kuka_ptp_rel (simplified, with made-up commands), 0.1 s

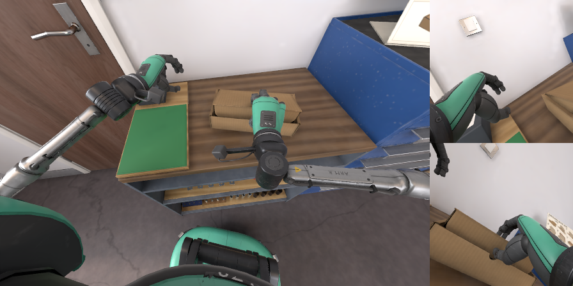R joints 79 38 -96 130 -26 -89 95, 524 -21 872, 77 7 -64, 64 2 77, 28, tips 15 24 124, 24 67 125, 6 68 125, -10 41 61, -21 40 55. L joints 15 60 -5 131 14 -39 59, 578 234 919, 65 -24 -72, -75 -3 -66, 39, tips 15 -20 124, 24 -74 125, 6 -74 125, -10 -40 66, -21 -39 60. Torso joints 153. Base. Head 12 42. Camera 184 17 1179, 54 15 -83, 20 -98 -5

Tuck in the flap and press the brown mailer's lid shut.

R: GRIP(12.7)
L: GRIP(47.3)
L: SET_thumb({thumb_x 0.0, thumb_y 10.0, thumb_z 1.0})
L: SET_index({index_x -2.0, index_y -10.0, index_z 1.0})
L: SET_middle({middle_x -1.0, middle_y 13.0, middle_z -10.0})
